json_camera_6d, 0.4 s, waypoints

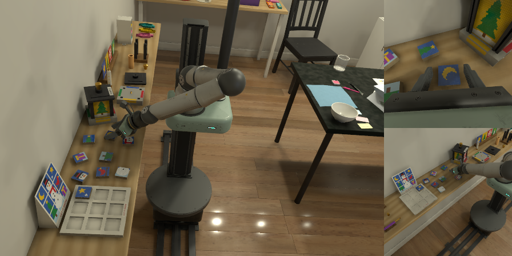R -352 16 1403, -83 31 47, 21 -60 77, 66. Base. Camera 1799, 10 -77 -63
{"arm": {"position": [-0.352, 0.016, 1.403], "rotation": [-0.522, -0.736, -0.431, 0.214, -0.602, 0.770], "gripper": 0.066}, "base": [0.000, 0.000, 0.000]}

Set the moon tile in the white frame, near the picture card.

{"arm": {"position": [-0.353, 0.024, 1.410], "rotation": [-0.520, -0.738, -0.430, 0.205, -0.596, 0.776], "gripper": 0.066}, "base": [0.000, 0.000, 0.000]}
